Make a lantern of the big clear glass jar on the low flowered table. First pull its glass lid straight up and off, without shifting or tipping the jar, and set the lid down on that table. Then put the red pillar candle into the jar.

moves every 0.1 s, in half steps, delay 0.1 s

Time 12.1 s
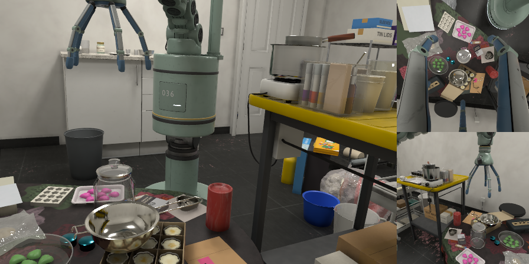C514 R445509448500600500593500464182t500400692i595469692m559581692r441581692l405469692e458426497

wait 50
R500510500e500510500
R500526500e500526500
R500544500e500540500
R500550500e500544500
R500550500e500544500
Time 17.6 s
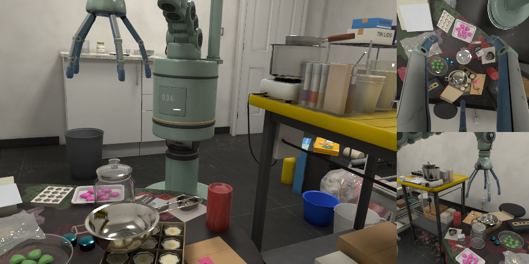C514 R445516448500600500593500464182t500400692i595469692m559581692r441581692l405469692e458431497

R500540500e500542500
R500526500e500536500
hold
hold
hold
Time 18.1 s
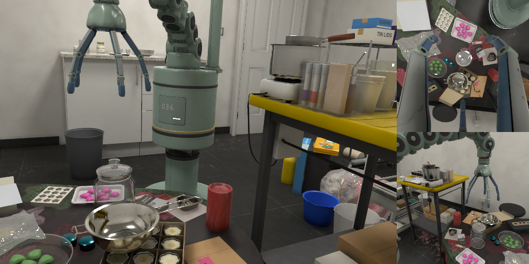C514 R445523448500600500593500464182t500400692i595469692m559581692r441581692l405469692e458440497

hold
hold
hold
hold
hold
hold
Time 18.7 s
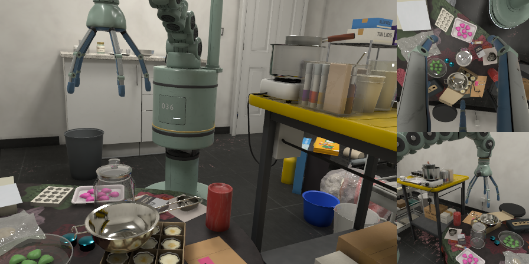C514 R445523448500600500593500464182t500400692i595469692m559581692r441581692l405469692e458440497

hold
hold
hold
hold
hold
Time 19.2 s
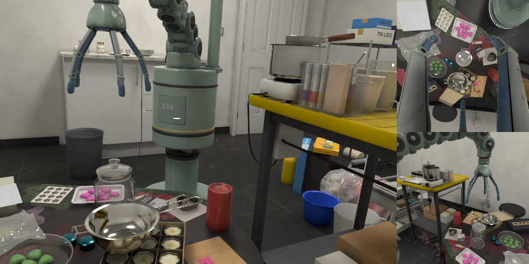C514 R445523448500600500593500464182t500400692i595469692m559581692r441581692l405469692e458440497

hold
hold
hold
hold
hold
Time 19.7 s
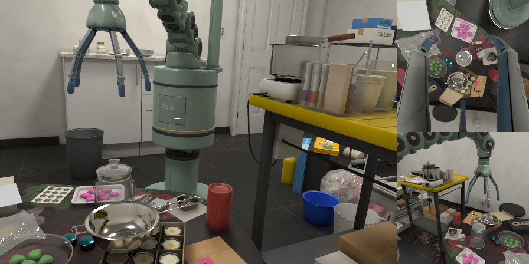C514 R445523448500600500593500464182t500400692i595469692m559581692r441581692l405469692e458440497

hold
R503518498500506500500t500505500i495501500m497496500r503496500l505501500
R507538496500514500500t500510500i490503500m494492500r506492500l510503500
R510564493500524500500t500511500i489504500m493491500r507491500l511504500
R512580489500532500500t500509500i490503500m494491500r506491500l510503500
